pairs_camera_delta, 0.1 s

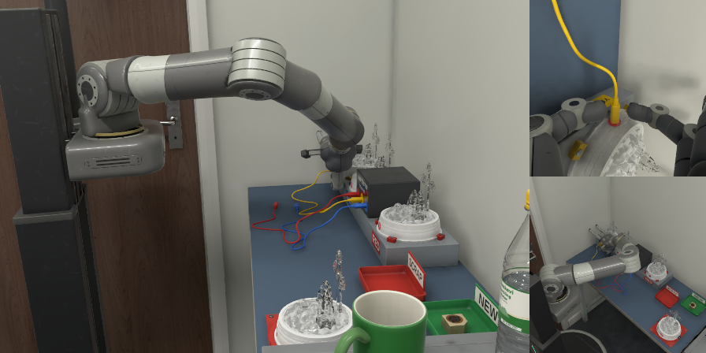R 204 -21 1587, 2 37 93, -6 -93 37, 23, tips 0 -25 157, 30 117 164, 0 21 160, -30 119 162. Camera 1303, -4 -96 -28

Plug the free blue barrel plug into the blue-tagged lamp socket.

position x=+0 y=+0 z=+0 grip=-1 thumb thumb_x=+0 thumb_y=+0 thumb_z=+0 index index_x=+0 index_y=+5 index_z=-4 middle middle_x=+0 middle_y=+0 middle_z=+0 ring ring_x=+0 ring_y=+5 ring_z=-4
